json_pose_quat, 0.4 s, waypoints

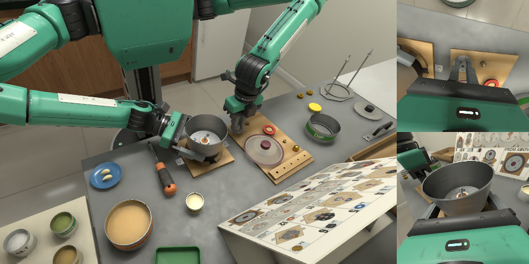R 558 2 51, 63 74 -26, 76 -65 -1, 105. L 525 147 30, 0 0 -100, -1 100 0, 17. Base. Camera 906 -230 550, -58 35 -74, 46 89 6
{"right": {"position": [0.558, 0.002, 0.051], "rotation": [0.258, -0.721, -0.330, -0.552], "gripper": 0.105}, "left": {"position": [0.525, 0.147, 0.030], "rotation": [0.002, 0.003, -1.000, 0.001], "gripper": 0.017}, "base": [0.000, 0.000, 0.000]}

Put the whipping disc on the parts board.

{"right": {"position": [0.558, 0.002, 0.050], "rotation": [0.254, -0.721, -0.332, -0.552], "gripper": 0.096}, "left": {"position": [0.525, 0.146, 0.023], "rotation": [-0.002, 0.002, -1.000, 0.000], "gripper": 0.032}}
